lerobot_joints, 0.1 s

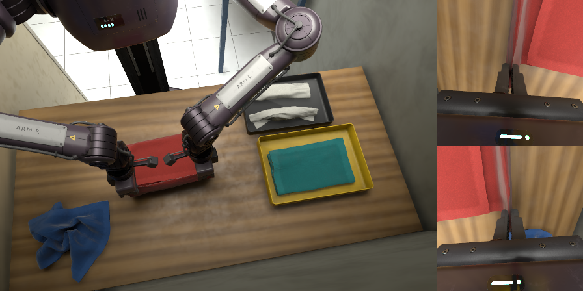R joints 98 30 -124 108 -57 -14 79, 465 -128 108, 22 -1 -98, 97 -7 22, 4. L joints 89 27 -111 100 -64 -16 67, 485 86 108, 22 -1 -98, -97 7 -22, 4. Torso joints 804. Base. Camera 701 29 1012, -30 14 -94, 32 95 3
{"right_j1.pos": 98.2, "right_j2.pos": 30.3, "right_j3.pos": -123.7, "right_j4.pos": 107.6, "right_j5.pos": -57.1, "right_j6.pos": -14.3, "right_j7.pos": 78.6, "right_grip.pos": 4, "left_j1.pos": 89.1, "left_j2.pos": 27.1, "left_j3.pos": -111.4, "left_j4.pos": 99.8, "left_j5.pos": -63.9, "left_j6.pos": -16.3, "left_j7.pos": 67.3, "left_grip.pos": 4, "t1.pos": 804.4, "forward.pos": 0.0, "left.pos": 0.0, "turn_left.pos": 0.0}

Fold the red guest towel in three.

{"right_j1.pos": 98.5, "right_j2.pos": 31.1, "right_j3.pos": -124.2, "right_j4.pos": 113.7, "right_j5.pos": -57.9, "right_j6.pos": -19.5, "right_j7.pos": 83.0, "right_grip.pos": 0, "left_j1.pos": 89.2, "left_j2.pos": 29.5, "left_j3.pos": -112.4, "left_j4.pos": 107.1, "left_j5.pos": -63.4, "left_j6.pos": -21.6, "left_j7.pos": 71.2, "left_grip.pos": 0, "t1.pos": 806.0, "forward.pos": 0.0, "left.pos": 0.1, "turn_left.pos": 0.0}
